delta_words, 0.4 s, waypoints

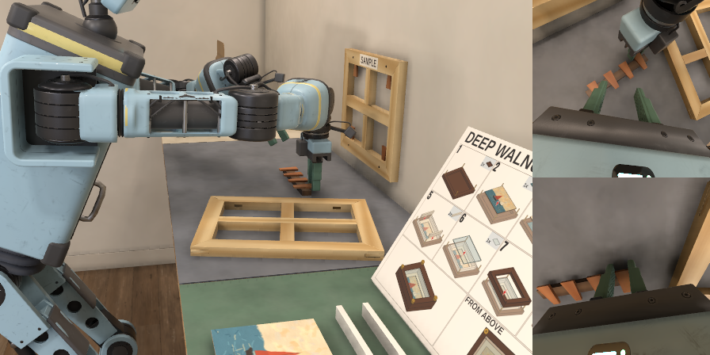R 122 437 1318, 0 100 0, 21 0 -98, 23. L 33 345 1415, 48 82 -32, -56 0 -83, 49. Base. Camera 459, 0 30 95, 100 -1 0

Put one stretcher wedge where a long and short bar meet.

R up 17 near 2 cw 1 close 11 L right 9 down 1 near 11 cw 2 close 9 B500500500
